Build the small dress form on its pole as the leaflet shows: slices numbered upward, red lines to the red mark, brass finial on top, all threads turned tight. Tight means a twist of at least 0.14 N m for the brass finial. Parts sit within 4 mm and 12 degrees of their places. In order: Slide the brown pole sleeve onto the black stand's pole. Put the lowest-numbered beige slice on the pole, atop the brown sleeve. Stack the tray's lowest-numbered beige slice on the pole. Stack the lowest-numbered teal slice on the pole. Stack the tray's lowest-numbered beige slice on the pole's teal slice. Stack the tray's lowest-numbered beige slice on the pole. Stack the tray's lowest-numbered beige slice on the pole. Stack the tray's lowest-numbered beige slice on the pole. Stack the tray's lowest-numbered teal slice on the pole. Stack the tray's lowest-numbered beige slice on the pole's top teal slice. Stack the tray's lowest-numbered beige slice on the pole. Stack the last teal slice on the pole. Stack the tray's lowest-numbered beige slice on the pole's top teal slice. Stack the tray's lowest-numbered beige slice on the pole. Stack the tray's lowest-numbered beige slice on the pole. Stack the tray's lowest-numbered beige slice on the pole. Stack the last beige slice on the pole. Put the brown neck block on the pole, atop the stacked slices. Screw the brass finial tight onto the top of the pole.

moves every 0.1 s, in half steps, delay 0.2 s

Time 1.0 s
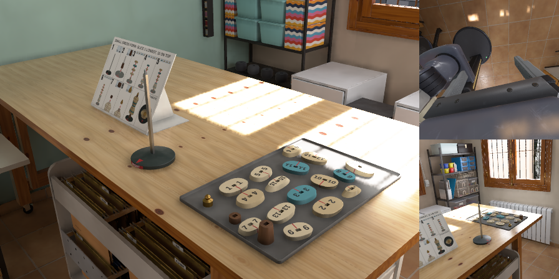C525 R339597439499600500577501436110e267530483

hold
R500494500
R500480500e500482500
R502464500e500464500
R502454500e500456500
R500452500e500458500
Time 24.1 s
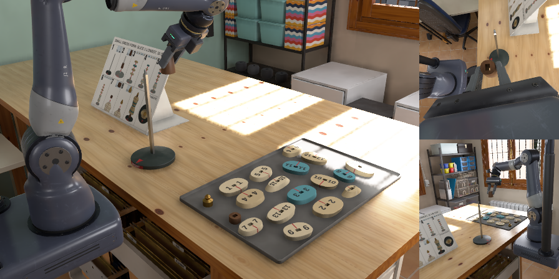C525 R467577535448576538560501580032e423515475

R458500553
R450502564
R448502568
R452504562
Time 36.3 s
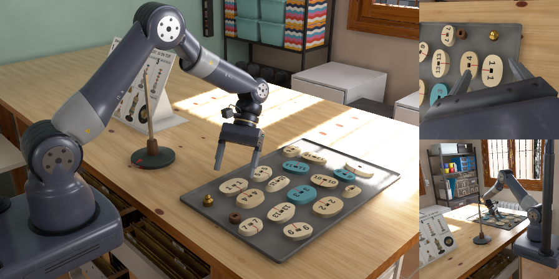C525 R508648509482584449405499532096e464543504

R506498498520414501500
R506498498516414503500
R506500498514414504500
R506500500512414506500
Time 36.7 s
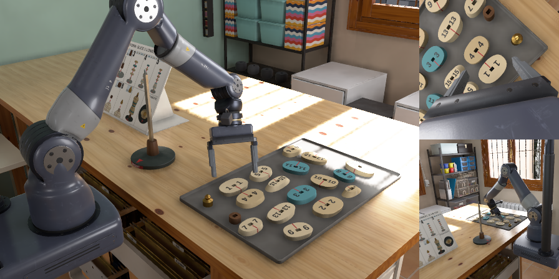C525 R509648508512591460405498467101e454533499

R504498502510414506500
R504498504506412506500
R504500502504414506500
R502500504502418504500
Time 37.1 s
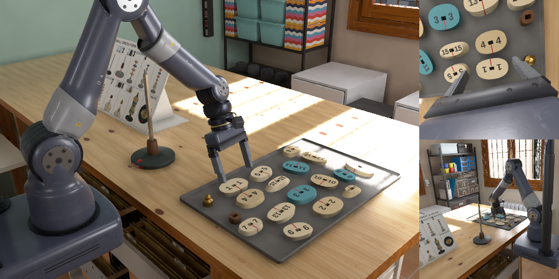C525 R511648509528595484453499412101e448527492

R502498504502420502500
R500498504500426500500
R500498502500432500500
R498500504500438500500
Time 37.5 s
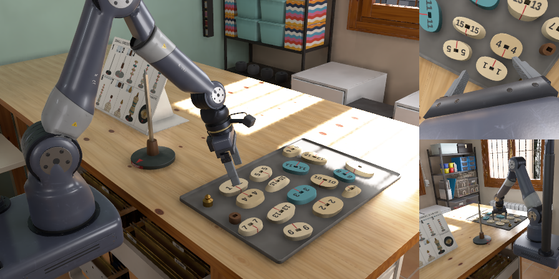C525 R511648510531595500503499400101e447525487

R498498504500440498500
R498498502502444496500
R498498502502446496500
R496500502502446496500
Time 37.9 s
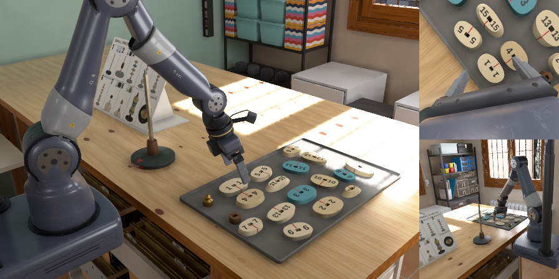C525 R511648511528595515546500411101e447524484

R496500502504446496500
R496498502506442496500
R496498502506436494500
R494498500510430494500
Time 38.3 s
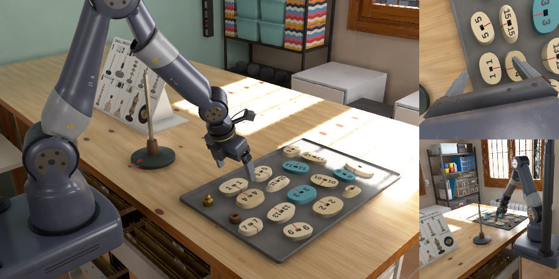C525 R510648512522593528578501437101e449524480

R494498500512422496500
R494498500516418497500
R492500500520416499500
R494500498522414501500
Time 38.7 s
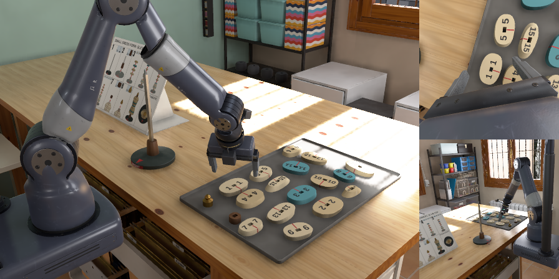C525 R509647512499588547600502498101e456528476

R494498496520416503500
R494498496518430507500
R496500496514446508500
R496500496510462506500
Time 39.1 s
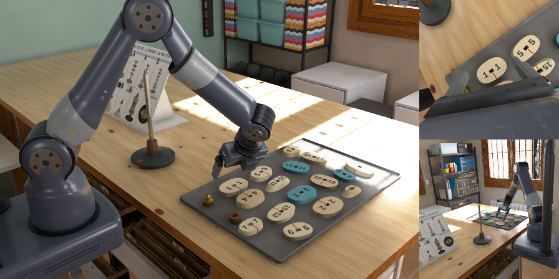C525 R508647512470581551587502549101e468537475

R496500498508474504500
R498500500504486504500
R500500500502494502500
hold
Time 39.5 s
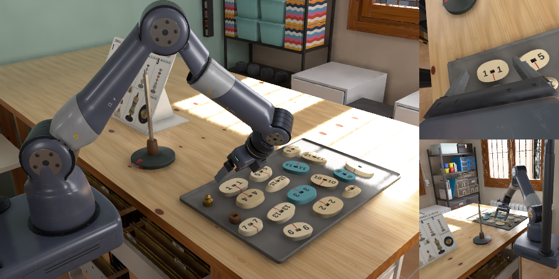C525 R508647511456576547574502567101e474542476

hold
hold
hold
hold
R498500500
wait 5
R498498500
hold
hold
hold
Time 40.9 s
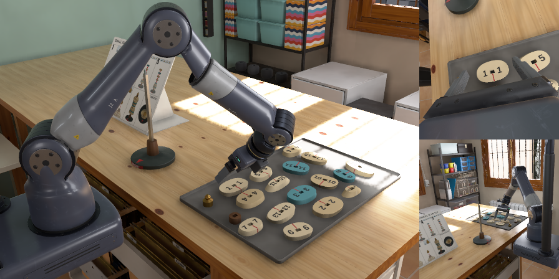C525 R507647511456576547574501567101e474543476

R498518500
R498536500
R498540500
R498536498
R500526498
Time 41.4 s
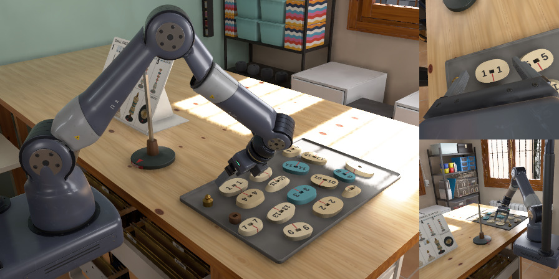C525 R507654511456576548574501567101e477546476

R500516500500500500482
hold
R498502500
hold
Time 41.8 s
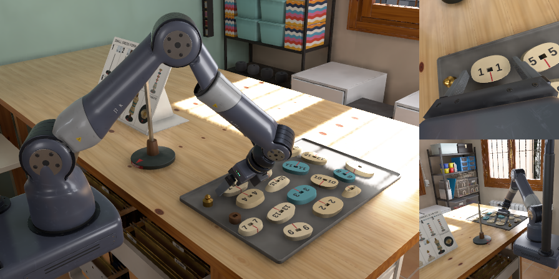C525 R507658511455576548574501567095e479548476

R498498498
R498488498
R500476500500500498494
R500462500
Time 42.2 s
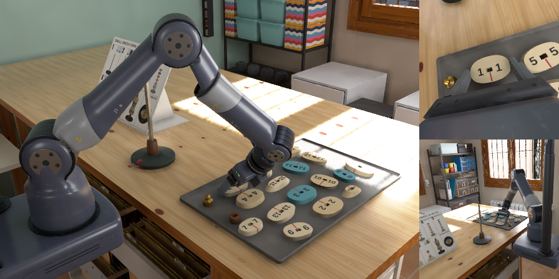C525 R507656511456576548574501567089e478548476

R496450502498500500500
R488438514492510496500
R479426529486520490500
R469412543479530483500
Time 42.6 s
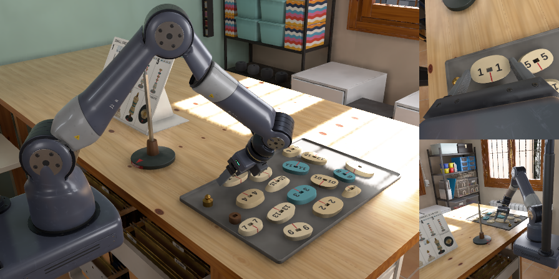C525 R507647512459578547576502565089e471540477

R458402551475538483500
R450396554472546485500
R448398552474552489500
R444398552480556495500
